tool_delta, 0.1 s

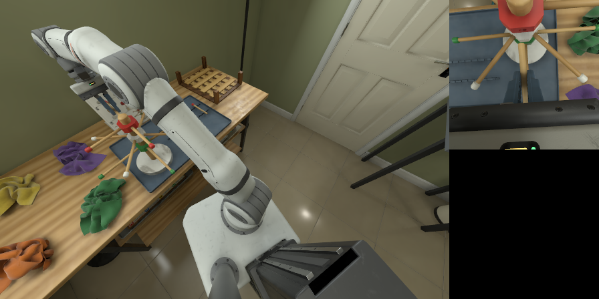R -424 401 444, 27 94 -22, -65 1 -76, 9. Base. Camera 673, 0 84 55, 100 0 0

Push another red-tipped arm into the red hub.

R508503501499500500497 B500500500
